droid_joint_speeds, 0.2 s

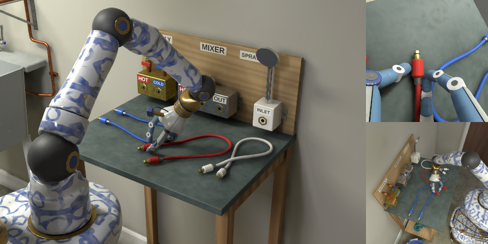R joints -15 42 -29 100 52 77 -73, 476 94 19, -24 57 -78, 85 52 12, 19, tips 0 -38 146, 7 3 148, -7 3 148. Torso joints 474. Base. Camera -477 -827 763, 68 57 -46, 64 -77 -1

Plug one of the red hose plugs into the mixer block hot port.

[0.00, 0.00, 0.00, 0.00, 0.00, 0.00, 0.00, 0.99, 0.000, 0.010, 0.000, -0.007, -0.003, -0.002, 0.007, -0.003, -0.002, 0.000, 0.000, 0.000, 0.00]
